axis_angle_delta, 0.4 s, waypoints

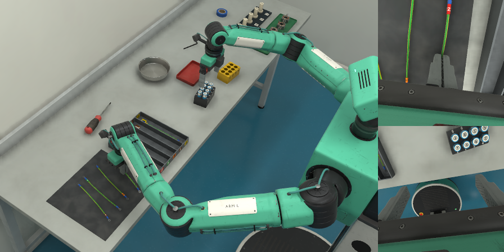R 664 -167 212, 0 0 -100, 0 -100 0, 110. L 735 302 31, 0 0 -100, -20 -98 0, 1. Camera 96 1085 1364, 31 -61 -73, -84 -53 9

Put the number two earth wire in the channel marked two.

right position: -0.1 0.0 0.1; rotation: 0.33 -0.94 0.03 0.1
left position: 0.6 -4.0 5.9; rotation: -0.01 0.00 1.00 5.5; gripper: 0.0
